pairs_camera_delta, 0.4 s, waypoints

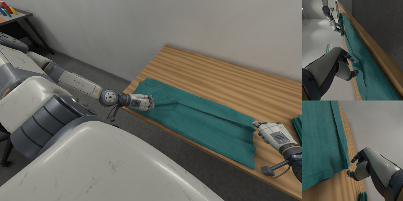R 499 137 531, 40 7 92, -38 -90 23, 17, tips 15 24 124, 15 70 125, 7 44 74, -10 40 66, -21 39 60. L -12 9 622, 41 -18 90, -87 -37 32, 17, tips 15 -24 124, 15 -70 125, 6 -44 74, -10 -40 66, -22 -39 60. Base. Head 39 54. Camera 560, 0 -58 -81

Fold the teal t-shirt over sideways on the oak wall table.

R: position x=+1 y=+1 z=-19 rotation rx=-3.9 ry=-1.8 rz=+1.3 grip=-1 thumb thumb_x=+0 thumb_y=+0 thumb_z=+0 index index_x=+0 index_y=+0 index_z=+0 middle middle_x=+0 middle_y=+0 middle_z=+0 ring ring_x=+0 ring_y=+1 ring_z=+0 little little_x=+0 little_y=+1 little_z=-1 | L: position x=-12 y=-5 z=-10 rotation rx=-3.8 ry=+1.2 rz=+6.3 grip=-1 thumb thumb_x=+0 thumb_y=+0 thumb_z=+0 index index_x=+0 index_y=+0 index_z=+0 middle middle_x=+0 middle_y=+0 middle_z=+0 ring ring_x=+0 ring_y=+0 ring_z=+0 little little_x=+0 little_y=+0 little_z=+0 | base forward=+0 left=+0 turn_left=+0.0
